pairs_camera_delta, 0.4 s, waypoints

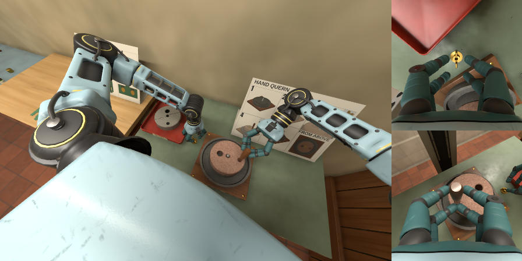R 199 74 491, -57 74 36, -62 -67 41, 20, tips 19 -19 130, 19 17 130, -19 6 127, -19 -6 127. L -7 27 659, 0 51 86, 89 -40 23, 26, tips 19 21 131, 19 -21 131, -19 -20 131, -19 21 131. Base. Head 37 60. Camera 645, 0 -50 -86

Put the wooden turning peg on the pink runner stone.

R: position x=+0 y=+6 z=+10 rotation rx=+0.0 ry=+0.1 rz=+0.0 grip=-15 thumb thumb_x=+0 thumb_y=+12 thumb_z=-5 index index_x=+1 index_y=-19 index_z=-7 middle middle_x=+0 middle_y=-6 middle_z=-3 ring ring_x=+0 ring_y=+6 ring_z=-3 | L: grip=+1 thumb thumb_x=+0 thumb_y=+0 thumb_z=+0 index index_x=+0 index_y=+0 index_z=+0 middle middle_x=+0 middle_y=+0 middle_z=+0 ring ring_x=+0 ring_y=+0 ring_z=+0 | base forward=+0 left=+0 turn_left=+0.0 | head pan=-0.1 tilt=+0.0
